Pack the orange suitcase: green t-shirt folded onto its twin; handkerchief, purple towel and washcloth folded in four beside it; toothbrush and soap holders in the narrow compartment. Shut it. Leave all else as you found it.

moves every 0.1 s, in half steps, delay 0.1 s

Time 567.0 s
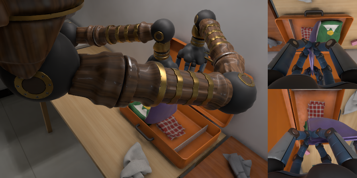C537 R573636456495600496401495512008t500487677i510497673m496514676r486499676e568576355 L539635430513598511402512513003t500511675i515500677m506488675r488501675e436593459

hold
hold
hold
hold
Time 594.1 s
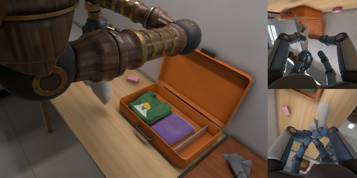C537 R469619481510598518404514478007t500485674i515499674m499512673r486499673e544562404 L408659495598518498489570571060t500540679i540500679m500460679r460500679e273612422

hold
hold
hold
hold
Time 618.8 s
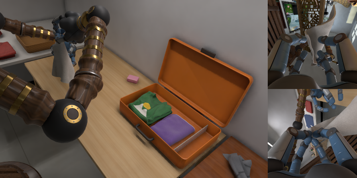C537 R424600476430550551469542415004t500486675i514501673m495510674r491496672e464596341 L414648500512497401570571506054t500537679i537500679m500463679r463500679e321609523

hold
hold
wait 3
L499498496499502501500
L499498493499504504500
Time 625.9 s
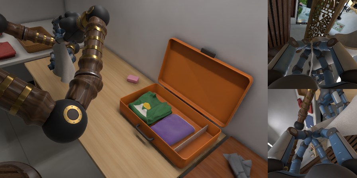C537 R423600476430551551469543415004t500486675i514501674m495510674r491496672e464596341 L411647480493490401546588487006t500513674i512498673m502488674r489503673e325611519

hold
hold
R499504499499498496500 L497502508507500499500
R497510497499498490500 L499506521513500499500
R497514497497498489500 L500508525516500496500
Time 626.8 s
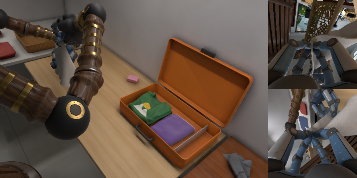C537 R424605476436560548476544414004t500486675i514501674m495510674r491496672e465594342 L412650488492506401549587501006t500513674i512498673m502488674r489503673e326607523

R499520496497498483500 L501504530521500496500
R496520496497496483500 L503502531523500494500r520497486e506468525
R496520496497496483500 L501502530524500493500e504468527
R499522496497496483500 L501500530524500493500
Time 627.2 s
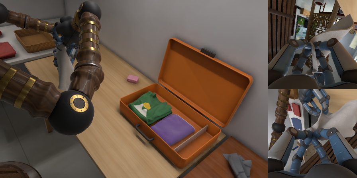C537 R424610475443568545484545412004t500486675i514501674m495510674r491496672e468590342 L412652495492523403553583515006t500513674i512498673m502488674r490503673e325601528

R499522496497496480500 L503498528524502493500m498522485
R496522496497498480500 L504498530525502494500
R496522496497498480500 L506496528525500494500
R497524494496496482500 L506496525524500493500
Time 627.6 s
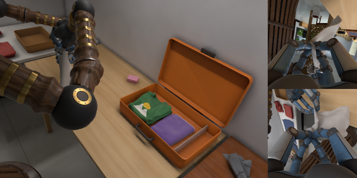C537 R424616475452577542493544411004t500486675i514501674m495510674r491496672e470587344 L414653502493541409557577530006t500513674i512498673m502488674r490503673e324595533

R497524494496496482500 L504494527525500491500e494468523
R499524496497498480500 L506492525527500493500
R497524494497496480500 L506490523527500493500
R497524494496496479500e511476520 L506490520525500494500t500486491
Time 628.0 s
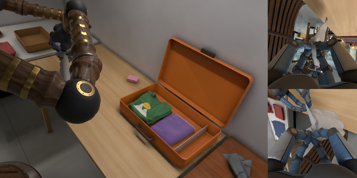C537 R424622474463584539501542409004t500486675i514501674m495510674r491496672e471584346 L415653508495558419561566544006t500513674i512498673m502488674r490503673e320588538

R497524494496498479500i476499485e511476520 L507490521525500494500
R499524496497498480500 L507490518525502491500
R497524494496496482500 L507488518525502491500
R497522494496496482500 L507486516525500494500
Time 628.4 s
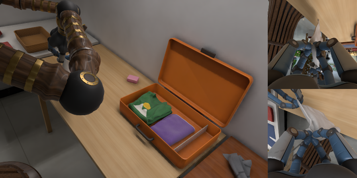C537 R424629473475590535510539408004t500486675i514501674m494510674r491496672e473580349 L417651513498573432565553554006t500513674i512498673m502488674r490503673e317583542

R497522494497498480500 L507486513525500494500
R497522494497498480500t500515490 L506486511523500494500e497470514
R497522492497496483500 L507484510521500493500
R499522493497496483500 L508486508523500494500
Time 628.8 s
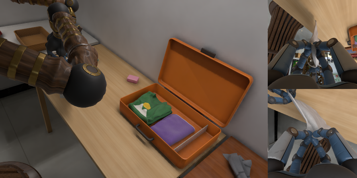C537 R424634473487594533517535408003t500486675i514501674m494509674r491496672e474577354 L419649517502584446567539563006t500513674i512498673m502488674r490503673e315576546

R499520493497498483500t500514491 L507486507523500494500
R497518494496498484500m506478484r518504488 L507484504520502494500
R497520494496498484500 L506484503520502494500
R499518493497498486500 L507486501518500496500i479502486
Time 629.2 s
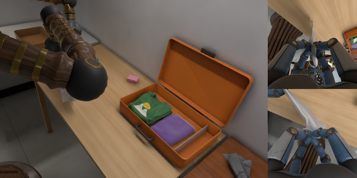C537 R424639472498595530523530408003t500487675i513499675m494509674r491496672e475576358 L422646519505592460569525567006t500513674i512498673m502488674r490503673e314571548

R496516493496498487500 L507486501517500494500
R499516493497498489500 L506486500516500496500
R499514493497500489500 L503488500513500496500
R499508493499500493500 L501492499508500497500e506488503
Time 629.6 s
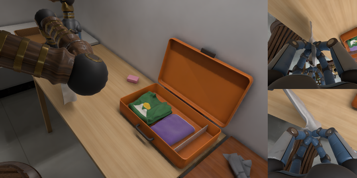C537 R424643472506596529528526408003t500487675i513498675m494509674r491496672e475575362 L423644520508596472570514570006t500513674i512498673m502488674r490503673e314567549

Le507490501
hold
hold
hold
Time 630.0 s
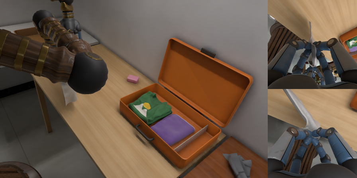C537 R424644472508595529529526408003t500487675i512498675m494509674r491496672e474575364 L423644520509596474570512570006t500513674i512498673m502488674r490503673e313565550

hold
hold
hold
hold
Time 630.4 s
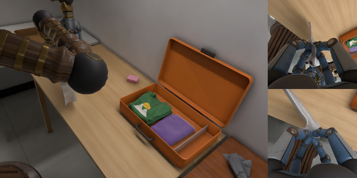C537 R424644472508595529529526408003t500487675i512498675m494509674r491496672e474575364 L423644520509596474570512570006t500513674i512498673m502488674r490503673e313565550

hold
hold
hold
hold
hold
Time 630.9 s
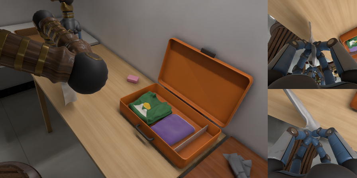C537 R424644472508595529529526408003t500487675i512498675m494509674r491496672e474575364 L423644520509596474570512570006t500513674i512498673m502488674r490503673e313565550

R500504497 L500502503
R499510501 L499506507
R499514504 L500508511
R500516506 L501512513
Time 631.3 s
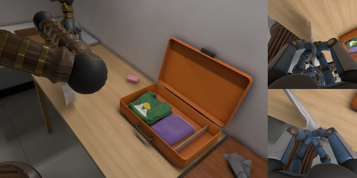C537 R424645473508595529529526408003t500487675i512498675m494509674r491496672e474575364 L423645521509596474570512570006t500513674i512498673m502488674r490503673e313566550

R499522507 L504516513
R500526508 L507518516
R504528510 L513520516501500499500
R510528510 L516520516
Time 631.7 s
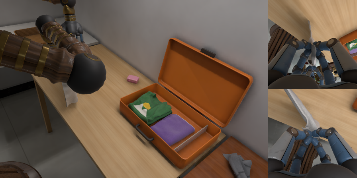C537 R425650476508595529529525408003t500487675i512498675m494509674r491496672e473577366 L425649524509596474570512570006t500513674i512498673m502488674r490503673e315568549

R513530510 L517520514500500497500
R514530508 L517518511
R514528508 L518516510501498496500
R516526507 L523512506500498494500
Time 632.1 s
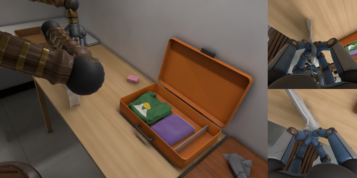C537 R428657479508595529528525408003t500487675i512498675m494509674r491496672e472579368 L429654526511596474571511570006t500513674i512498673m502488674r490503673e318570547

R517522506e504488510 L527512501500498494500e524506493
R521518501e513468513 L528512497
R528516497e510476504 L531512497500498494500
R533516496e506488494 L530512496500500494500
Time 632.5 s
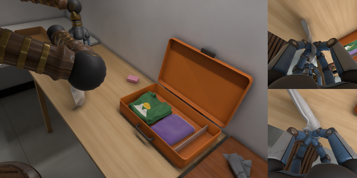C537 R432662481508596528529525407003t500487675i512498675m494509674r491496672e473576369 L436657527514596474570508571006t500513674i512498673m502488674r490503673e322572546

R534514494t500514491e508478497 L527512496500500494500
R535514493e513464504 L527512496500498494500
R534514494e508476503 L525514500501498496500
R531516497e503492500 L525514500501500496500
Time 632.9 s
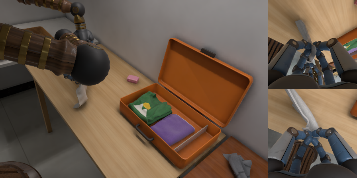C537 R440665480508595529529525408003t500487675i512498675m494509674r491497672e475571369 L442661526518595474570506571006t500513674i512498673m502488674r490503673e326574544

R530518496e504484504 L524516499501500496500
R530518496e507470513 L524516499501498496500
R528518497e504480510 L524516499501498496500
R528518497 L523516500501500496500
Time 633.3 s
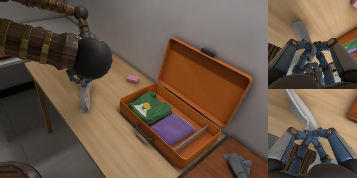C537 R447669481508595529529525408003t500487675i512498675m494509674r491497672e476566369 L448665527520595475570504571006t500513674i512498673m502488674r490503673e331576542

R527520496 L523516500501500496500
R527520496 L523516500
R528520497 L523516500500498494500
R528522497e500492511 L521516499
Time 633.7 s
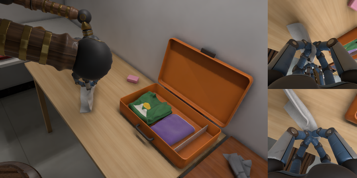C537 R453674481508596529529525408003t500487675i512498675m494509674r491497672e476567368 L454669527522594475570502571006t500513674i512498673m502488674r490503673e335578539

R525522497e503476523 L520518500501500496500
R527522496e501486516 L523518500501500496500
R524522496 L520520500
R521520496 L517518500500498497500
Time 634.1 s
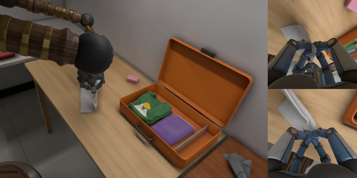C537 R459679481508595529529525408003t500487675i512498675m494509674r491497672e477564370 L459674527525593475570501571006t500513674i512498673m502488674r490503673e340581536

R518516496 L514514500501498496500
R516514496 L511510500501500496500
R513512496 L508506500500500497500
R508510497 L506504500
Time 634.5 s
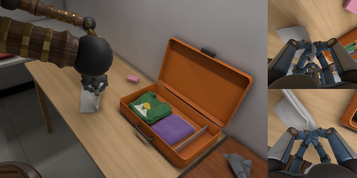C537 R463683481508595529529525408003t500487675i512498675m494509674r491497672e477565370 L463678527527593475570499572006t500513674i512498673m502488674r490503673e343583533

hold
hold
R499500496
hold
hold
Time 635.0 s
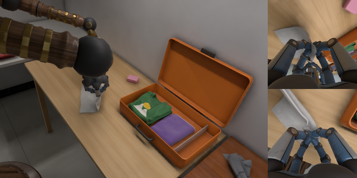C537 R464684481508595529529525408003t500487675i512498675m494509674r491497672e476566370 L464678527527593475570499572006t500513674i512498673m502488674r490503673e344584532

R496502496 L494498500500498497500
R493504496 L489500500500498494500
R489506497 L482502499500498494500
R487506499 L479502499500498494500
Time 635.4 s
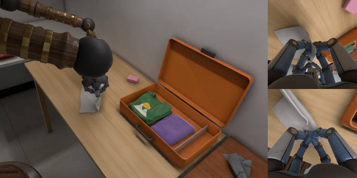C537 R464685481508595529529525408003t500487675i512498675m494509674r491497672e476566370 L462679527530592475569497572006t500513674i512498673m502488674r490503673e342585533

R486508497 L477506500500496492500
R483512497 L475508497500496489500e460518506
R483514497 L470510496500494489500e455520506
R483514497 L469512497499494487500
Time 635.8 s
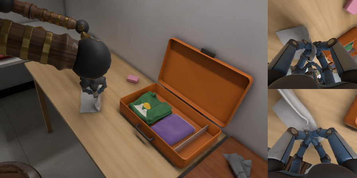C537 R460687481508595529529525408003t500487675i512498675m494509674r491497672e475568371 L458681527536590476566493574006t500513674i512498673m502488674r490503673e333588535

R482516496 L469514497499496487500
R483516497 L467516496499494487500
R486516497497502497500 L469516497499494487500
R486514497496502496500 L470518496497496489500
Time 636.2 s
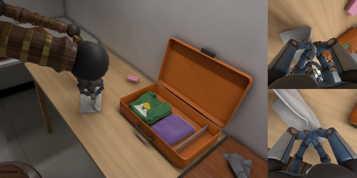C537 R457690481508596528528525407003t500487675i512498675m494509674r491497672e474571372 L452685526546586478562487577006t500513675i512498673m502488674r490503673e320594535

R484516496496500496500 L470518496499496490500
R486518497496500496500 L470520496500494489500
R487518496496502496500 L469524497499494487500
R486518494493502496500 L470526496499496487500
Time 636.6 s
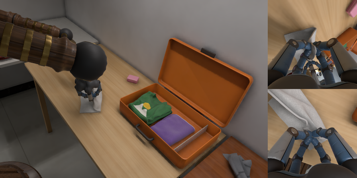C537 R454694481512596525529521407003t500487675i512498675m494509674r491497672e472573376 L446689526554582479558483580006t500513675i512498673m502488674r489503673e309601532

R487518496 L472526497499496487500e466526480
R490518496496502496500 L473528499499496490500
R492518494 L476528496499496490500
R492518494499500499500 L479526496500496492500
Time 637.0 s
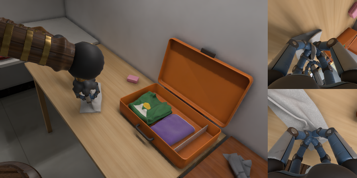C537 R452699481514597522528517406003t500487675i512498675m494509674r491497672e470576380 L441696525561576479554479581006t500513675i512498673m502488674r489503673e300608527

R493514496 L483522497500496492500
R496510496 L484518499500496494500
R497508494 L487514499501496496500
R499506496 L492510500
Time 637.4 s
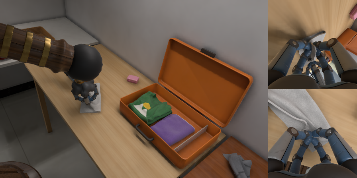C537 R450702480514597522529517406003t500487675i512498675m494509674r491497672e469578381 L438701525566573481550476583006t500513675i512498673m502488674r489503673e295613522

L496504499
R501500496
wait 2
Rm504478484
R501496496t500505496i489502491m504490492r507503495
Rt500487501i510502500m504512501r486503503
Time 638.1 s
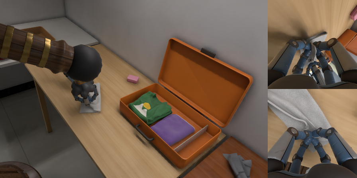C537 R450703480514597522529517406003t500487675i512498675m494509674r491497672e468579381 L437702525566572482550475583006t500513675i512498673m502488674r489503673e293614521

R501496496t500479503i525502504m504523504r474503506
Rt500479504i528503505m504528505r471503507
R499494499t500483503i520501504m503522504 L499498496499500499500
Rt500492502
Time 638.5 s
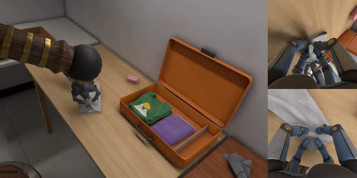C537 R450702480515597521529517406041t500468677i532500677m498529677r470499677e469578381 L437702525566573482549475583006t500513675i512498673m502488674r489503673e293614521

Rt500496501i502500501m501504501
R501496499
R500492497t500497500i502500500m500503500r497500500
R499478490t500495500i504500500m500505500r495500500
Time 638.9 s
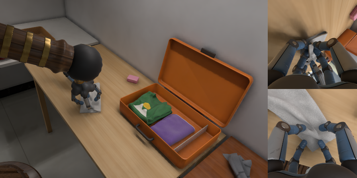C537 R450702480515597521529517406060t500460679i540500679m500540679r461500678e469578381 L437702525567572482549476584006t500513675i512498673m502488674r490503673e293614521

R497462483i504500500
R496452479500502500500
R496448476501506501500
R501450473503518506500
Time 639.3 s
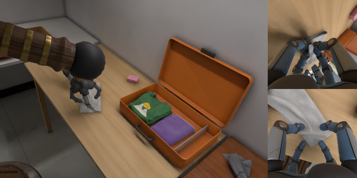C537 R449694477515597522528517405069t500455679i544500679m500544679r456500678e472574378 L437702525567572481549476583006t500513675i512498673m502488674r490503673e293614521

R501456470504530510500
R500462472504534510500
R503466475504534510500
R503470475504534510500
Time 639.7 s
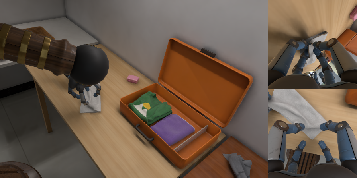C537 R450684472514597522508521403070t500455679i544500679m500545679r456500678e475572368 L437702525567572481549476584006t500513675i512498673m502488674r490503673e293614521

R503472477506534511500
R504478479506534511500
R507482482504534510500
R507488484504530507500
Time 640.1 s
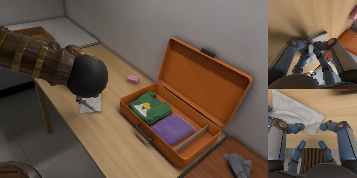C537 R451678467512597523480525405070t500455679i544500679m500545679r456500678e475574358 L437702525567572481549476584006t500513675i512498673m502488674r490503673e293614521

R506492489504524507500
R506494492503518506500
R504498493501514504500
R501500496
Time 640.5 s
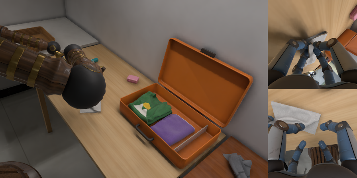C537 R452676464511597524460526412070t500455679i544500679m500545679r456500678e474578352 L437702525567572481549476583006t500513675i512498673m502488674r490503673e293614521

R499498499500502500500
R499498499
hold
Rt500503500i497500500m500497500r502500500 L499496499
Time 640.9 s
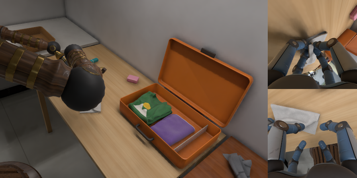C537 R453676464511597523457526413070t500455679i544500679m500545679r456500678e474578352 L437702525567572482549476584006t500513675i512498673m502488674r490503673e293614521

R497496497504504501500t500506500i494500500m500495500r504500500 L500490500501500501500
R496494493507508504500m500495500 L500482503503502506500
R496490490507512507500t500505500i495500500m500495500r504500501 L500472503504502507500
R496488490510514510500t500501500i499500500m500499500r501500501 L500466503504502510500
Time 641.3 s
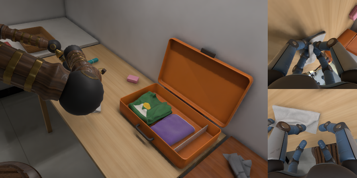C537 R452676464509596526453527416060t500461679i539500679m500540679r459500679e473580349 L437700526565574482551476583006t500513675i512498673m502488674r490503673e294613522

R493488487514518511500t500504498i494500498m500494498r505500498 L500460503504502513500
R491486486516522513500t500501500i499500500m500498500r503500500 L501454504504504513500
R490484484517524514500r502500500 L501448504506504514500
R489484486518524516500t500499501m500501501 L500446503506504517500
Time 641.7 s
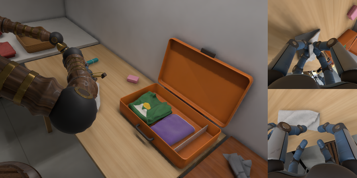C537 R451673461505594535438531428053t500464678i536500678m500536678r463500678e471584339 L437691527558580484554478581006t500513675i512498673m502488674r490503673e295607528

R489486486520526514500 L500446503506504517500
R489486486520526514500 L500446503506504517500
R489486489520524517500 L497444500507504516500
R489486489520526517500 L496444501509504514500
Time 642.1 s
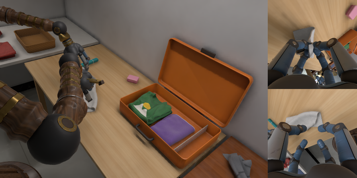C537 R448669459503588548422532446055t500463679i537500679m500537679r463500679e463593325 L437679528546588487559481578006t500513675i512498673m502488674r490503673e301597535

R487488490518526516500 L497446500509502514500
R487488490518526516500 L494446497508500511500
R489488492518526516500e438550458 L493446496510500510500e524456524
R489488494520526514500e433552462 L493446496510502513500
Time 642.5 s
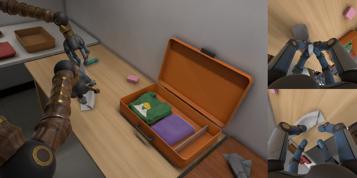C537 R446666458503580559409527468055t500463679i537500679m500537679r463500679e451603313 L435667528538592493561481577006t500513675i512498673m502488674r490504673e305588541

R489490494518526516500e432548466 L493446496510502513500
R490490496518524516500 L493446496511500511500
R489492497518520518500 L492448494511500511500
R492492497518516524500 L492448492508502511500
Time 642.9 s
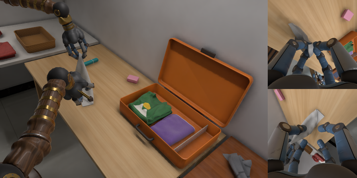C537 R444664457506571570402519490055t500463679i537500679m500537679r463500679e436613305 L434655528530595501563479575006t500513675i512498673m502488674r490504673e309578546

R492492497518510527500 L492446492508500511500
R492492500520508528500e482502479 L492446492510500513500
R489492500520508528500 L493448490510502513500
R489492500520508528500 L494448489511502511500
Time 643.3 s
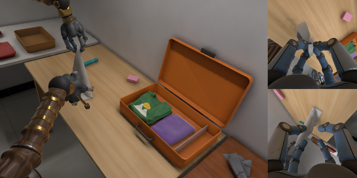C537 R442662458499561579400498500055t500463679i537500679m500537679r463500679e429616299 L432644526522597508565479573006t500513675i512498673m502488674r490504673e315569549

R489494500520508528500 L494448489511500511500
R486494503520508528500 L493448487511500511500
R486494503520510528500 L493448487511502508500
R483494503520508528500e506490492 L493448487511504508500e531452503
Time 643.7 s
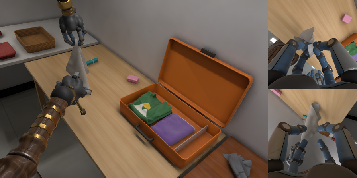C537 R439660459493547588403476505055t500463679i537500679m500537679r463500679e427615295 L430632524515597516567478570006t500513675i512498673m502488674r490504673e322560550

R483492506520508528500 L491448486513504510500
R484494504520508528500 L491450486513504510500
R486496503518508524500e525484503 L491456486510504507500
R489500503514508520500e479518501 L493462487508502506500
